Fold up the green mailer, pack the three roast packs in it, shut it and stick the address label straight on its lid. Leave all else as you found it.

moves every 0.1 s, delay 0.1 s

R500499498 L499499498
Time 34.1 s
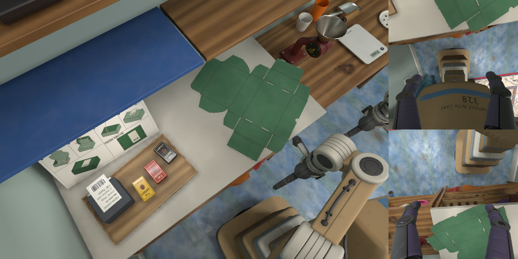C568 R632705331500600500412500453126t500426646i500574647e682640308 L575698293500600500588500548126t500575646i500426647e553639242

R500495498 L500496498e499495497
R500488498e499490499 L500489498e497485490
R499480498e498483499 L500480498501500500500e497477487
R499476498e498479499 L499476498e498474488
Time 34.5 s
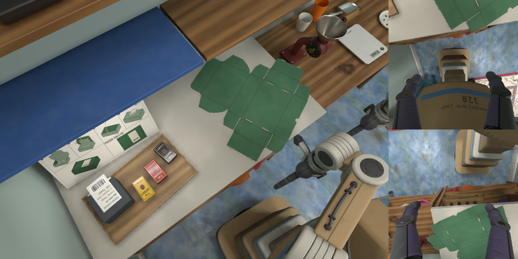C568 R633702331500600500412500453126t500426646i500574647e682638307 L575695293499600500588501547126t500575646i500426647e553636239

R500477499e498479499 L499477498e497475491
R500482499e499481502 L499482499e495477494
R499490499e499489503 L500490499500500499500e496485497
Le497495499
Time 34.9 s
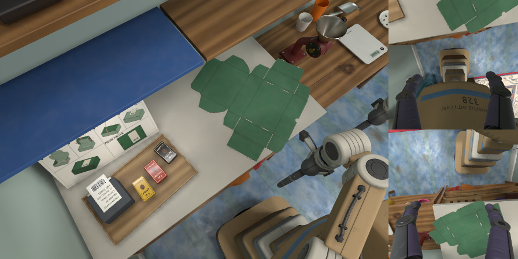C568 R633693331500600500412500453126t500426646i500574647e682629307 L575686293499600500588501547126t500575646i500426647e552625234

hold
hold
L499498498
hold
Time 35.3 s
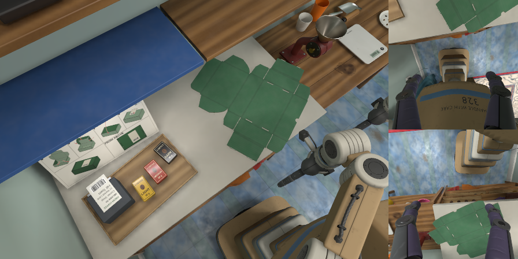C568 R633694331500600500412500453126t500426646i500574647e682628307 L575686293500600500588500547126t500575646i500426647e551624234

B502495502
B508485506
B516473512
B522462517
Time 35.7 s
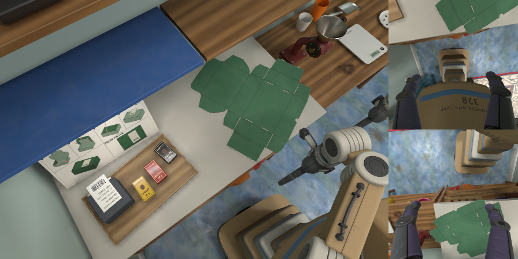C568 R633693334500600500412500452126t500426646i500574647e683628310 L577686296500600500587499549126t500575646i500426647e553624236

B526454520
B528450521
B527451520
B525456519
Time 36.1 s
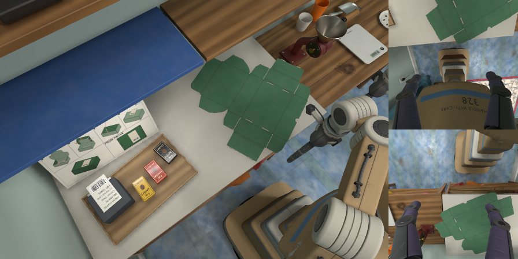C568 R640694356500600500416500446126t500426646i500574647e690628333 L586686315500600500584500554126t500575646i500426647e564624252

B520464516
B514475510
B506488504
hold
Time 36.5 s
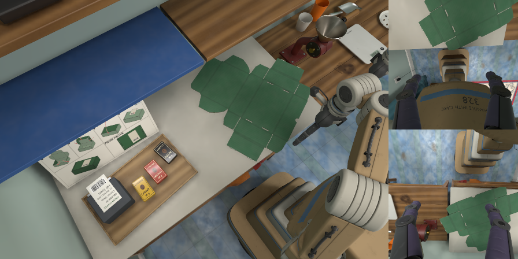C568 R643694371500600499418500443126t500426646i500574647e694628351 L590686327500600500582500557126t500575646i500426647e572623264

hold
hold
hold
hold
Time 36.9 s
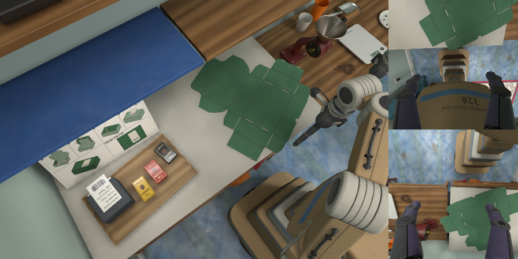C568 R643693370500600500418500443126t500426646i500574647e695628352 L590686326500600500582500557126t500575646i500426647e573623265

hold
hold
hold
hold
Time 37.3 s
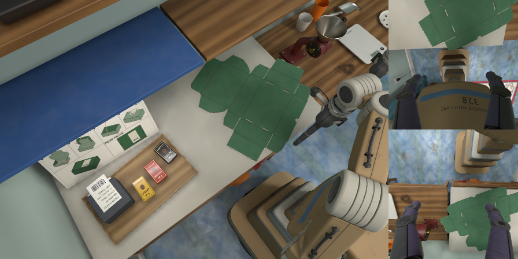C568 R643693370500600500418500443126t500426646i500574647e695628352 L590686326500600500582500557126t500575646i500426647e573623265

R493507506500504503500t500504500i500496500e501503505 L498507507499481497500t500496500i500505500
R486515513500508506500t500512500i500488500e503508512 L496514514497462494500t500488500i500512500
R483518517501509508500 L494518518496455492500t500488500i500512500
R483518517501509508500t500510499i500490499 L494518518497454492500t500490500i500511500
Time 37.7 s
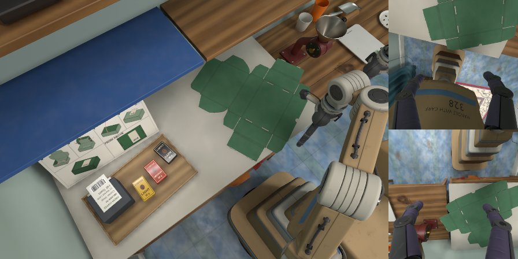C568 R638699375493600500413494451111t500436646i500563647e696631356 L589692332508600498549498587111t500564646i500437647e568628273

R483517515501510508500t500507500i500490500 L495516515497454493500t500493500i500511500
R483516514501510508500t500506500i500489500 L496516514497455493500t500495500i500511500
R483517515501509508500t500505500i500488500 L496517516497454493500t500495500i500510500
R483517516501509508500t500506500i500489500 L495517516496455493500t500494500i500504500
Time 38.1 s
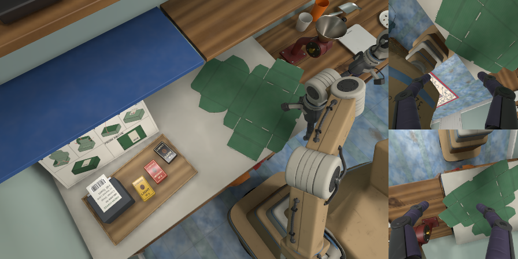C568 R632706382484599502409486462093t500443646i500553647e696636362 L588699339518598502490500600093t500557646i500448647e559634280

R483518516500510509500t500507500i500489500 L495517516496455493500t500493500i500503500e478519513
R483518516500510509500t500508500i500488500 L495518516495455493500t500501500i500506500e480517509
R484517515500509508500t500508500i500488500 L496517516494455492500t500492500i500521498e483518510
R484516515500509508500t500508500i500488500 L496517516493455491500t500498500i500500499
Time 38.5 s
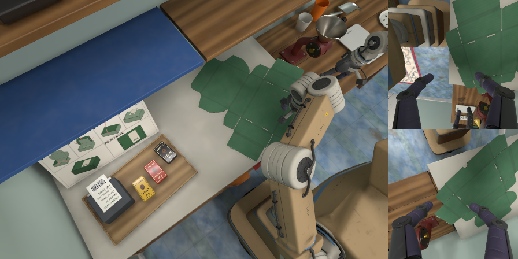C568 R624714389473596505406475475071t500452646i500540647e696643369 L586707347525596509430511571082t500553647i500454647e550642286

R484517515499509508500t500508500i500488500 L495517516492455490500t500494500i500502500e487521512
R484518515499509508500t500508500i500488500 L495517516491456490500t500501500i500489501e489520510
R484517515499509509500t500511500i500487500 L495517516491457490500i500494500
R484517515499509509500t500512500i500489500 L496517516490457489500i500495500
